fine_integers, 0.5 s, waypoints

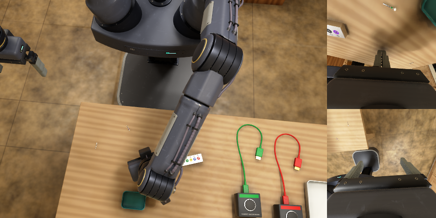R 399 -320 1034, 0 0 -100, 0 -100 0, 110. L 547 14 821, -45 -22 -86, 44 -90 -1, 2. Camera 709 87 1672, -35 -4 -94, -10 99 0
39872,-32047,103356,-31406,-2,35,11000,54683,1426,82141,28509,6697,-7721,172

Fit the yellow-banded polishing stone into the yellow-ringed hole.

39846,-32017,103370,-31416,-1,17,11000,54730,1413,81928,25495,12417,-6896,44
